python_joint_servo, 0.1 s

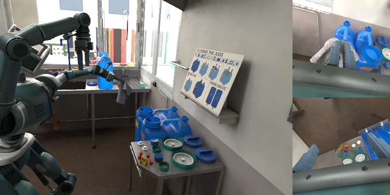R joints 162 2 -127 61 -16 108 -134, 352 -24 1316, 0 0 -100, 0 100 0, 110. L joints 73 93 -55 119 -127 55 50, 503 471 1129, 89 21 -39, 23 -97 0, 9. Torso joints 343. Base. Camera 600 -972 1482, 7 95 -32, 100 -5 6
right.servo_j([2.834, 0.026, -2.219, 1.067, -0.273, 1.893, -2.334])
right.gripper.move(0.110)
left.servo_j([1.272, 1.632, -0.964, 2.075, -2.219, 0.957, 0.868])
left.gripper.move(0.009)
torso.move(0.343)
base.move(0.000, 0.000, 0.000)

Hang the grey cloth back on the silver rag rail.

left.servo_j([1.372, 1.525, -0.824, 1.961, -2.100, 1.182, 0.700])
left.gripper.move(0.005)
